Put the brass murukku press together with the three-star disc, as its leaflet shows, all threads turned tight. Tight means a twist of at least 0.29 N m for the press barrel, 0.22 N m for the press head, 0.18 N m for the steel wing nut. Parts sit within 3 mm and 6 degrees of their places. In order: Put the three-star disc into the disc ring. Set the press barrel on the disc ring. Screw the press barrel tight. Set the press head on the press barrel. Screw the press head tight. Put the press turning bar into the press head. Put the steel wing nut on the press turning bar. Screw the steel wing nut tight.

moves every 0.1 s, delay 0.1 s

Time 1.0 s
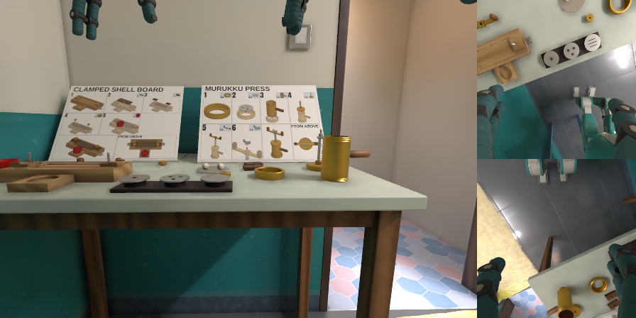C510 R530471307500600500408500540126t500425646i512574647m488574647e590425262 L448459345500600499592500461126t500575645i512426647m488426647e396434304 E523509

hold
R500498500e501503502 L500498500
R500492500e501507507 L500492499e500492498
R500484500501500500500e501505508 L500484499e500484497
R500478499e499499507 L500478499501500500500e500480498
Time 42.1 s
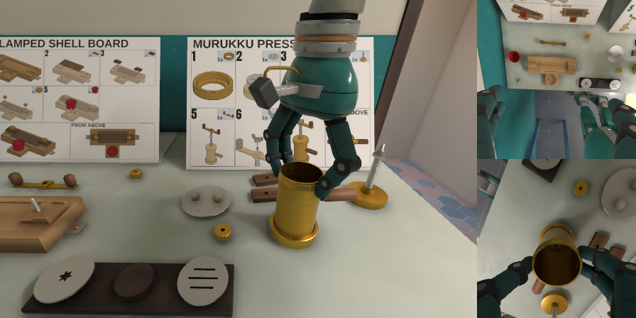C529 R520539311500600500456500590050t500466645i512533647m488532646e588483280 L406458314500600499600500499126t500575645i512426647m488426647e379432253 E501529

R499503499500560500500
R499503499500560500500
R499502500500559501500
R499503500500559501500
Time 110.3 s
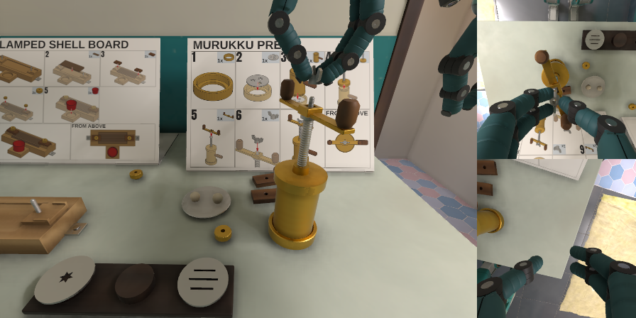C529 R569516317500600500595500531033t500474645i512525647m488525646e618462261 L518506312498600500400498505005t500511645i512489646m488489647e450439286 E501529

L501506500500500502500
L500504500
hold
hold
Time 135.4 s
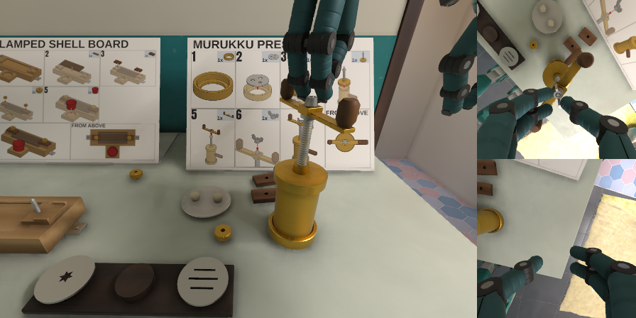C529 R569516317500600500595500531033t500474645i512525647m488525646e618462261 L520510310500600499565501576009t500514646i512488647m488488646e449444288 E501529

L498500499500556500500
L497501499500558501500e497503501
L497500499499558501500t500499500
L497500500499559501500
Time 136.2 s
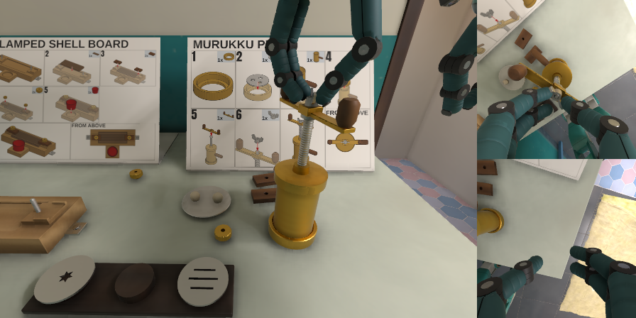C529 R569516317500600499595500531033t500474645i512525647m488525646e618462261 L518511310500600500568500427010t500514646i512487647m488488646e447449289 E501529

L499500503499558501500
L500500503500559500500i500502499
L501500503500559500500
L502500502499558501500i500503499
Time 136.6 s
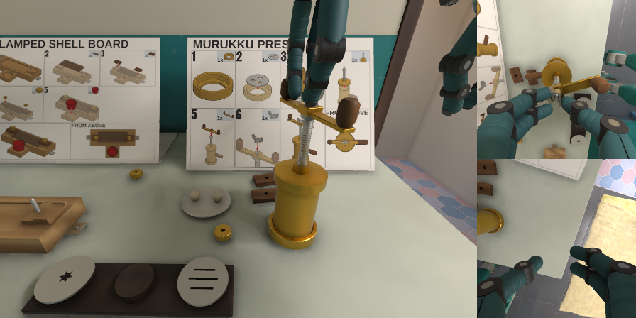C529 R569515317500600500595500531033t500474645i512525647m488525646e618462261 L517511311500600500486500401010t500514645i512486647m488488646e447452290 E501529

L502500502499558501500t500498499
L503500501500554500500
L502500500500534500500
L501500500500512500500t500498500
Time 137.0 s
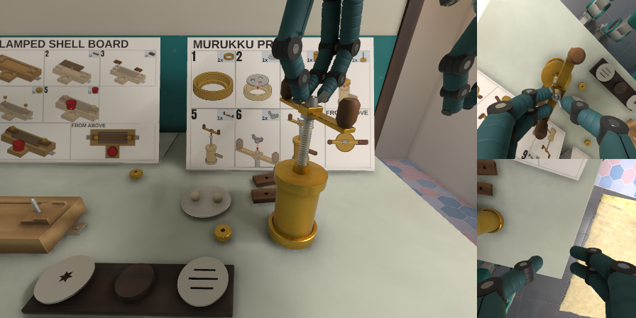C529 R569515317500600500595500531033t500474645i512525647m488525646e618462261 L518511312500600500416499446010t500514645i512487646m488488646e448454290 E501529

Lt500498500
Li500503500
L500499499500496500500t500501500i500500499m500497500
L501494497500477500500i500499500e501492498
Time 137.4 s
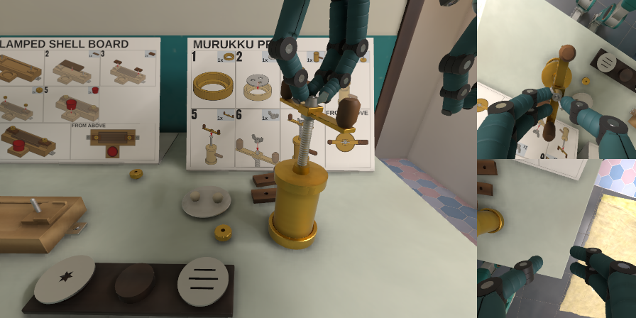C529 R569515317500600500595500531033t500474645i512525647m488525646e618462261 L518511313500600500411500455009t500514646i512487646m488488646e448454290 E501529

L502489495500457500500e501488498
L501489496501449500500t500502500i500499500e501489498
L500495499500448499500i500498500e500494499
L500496501501447499500
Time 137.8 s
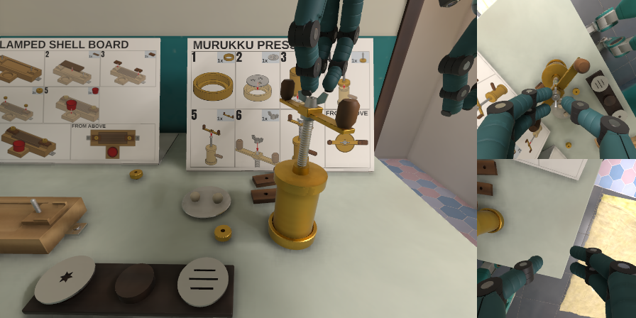C529 R569516317500600499595500531033t500474645i512525647m488525646e618463261 L519508311499600500446499416012t500515646i512487646m488485646e448451289 E501529

L500500500500446500500
L500500499500446500500
L500499500501447499500
L500500500501447499500
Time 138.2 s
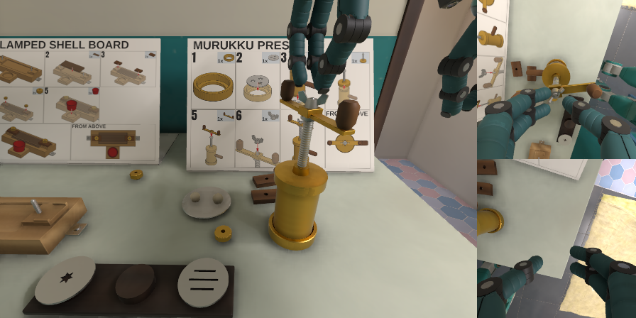C529 R569516317500600499595500531033t500474645i512525647m488525646e618463261 L519507311499600499524500403014t500516646i512485646m488485646e449448288 E501529

L500500500500447500500
L500500501500446500500
L500500500501447499500
L499500500501447499500
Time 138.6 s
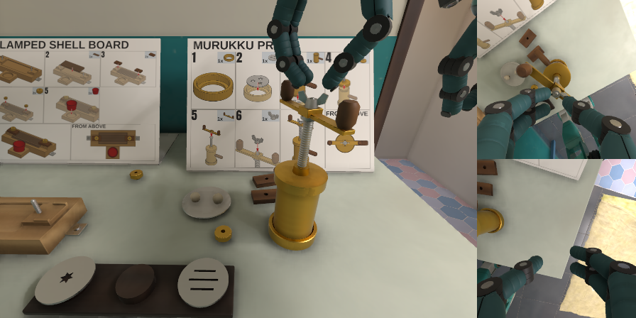C529 R569516317500600500595500531033t500474645i512525647m488525646e618463261 L519507311499600499587500451014t500516646i512485646m488485646e449447288 E501529

L499500500500446500500e501491498
L500500500500447500500
L500500500501447500500
L500500501501446499500
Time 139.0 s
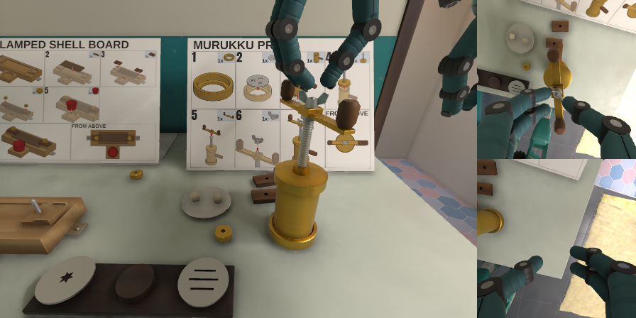C529 R569516317500600499595500531033t500474645i512525647m488525646e618463261 L519507311499600499596501529014t500516646i512485646m488485646e449443287 E501529

L500501500500450499500
L500506500500469500500
L500510500t500495500i500503500m500504500
L500509500i500504500
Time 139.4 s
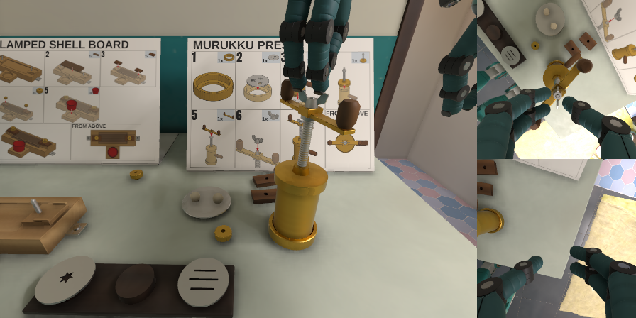C529 R569516317500600500595500531033t500474645i512525647m488525646e618463261 L519508311500600500557501582014t500516646i512485646m488485646e449442287 E501529

L500505500t500495500m500504500
Lt500495500i500504500m500504500
Lt500499500i500504500m500504500
Li500504500m500504500
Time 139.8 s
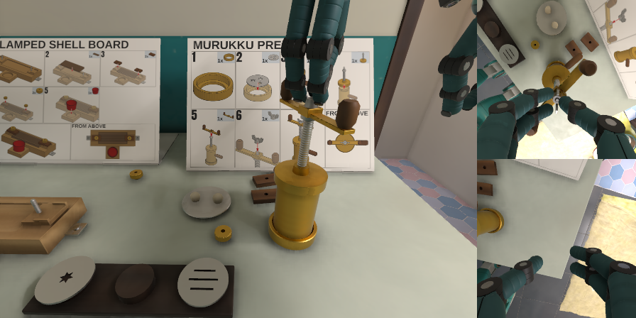C529 R569516317500600500595500531033t500474645i512525647m488525646e618463261 L519511311499600500556500583005t500511646i512489646m488489646e449443287 E501529

Li500504500m500505500
L500501500500503500500i500504500
L500504500500518500500t500493497i500503498m500504498
L500506500499534500500m500503498
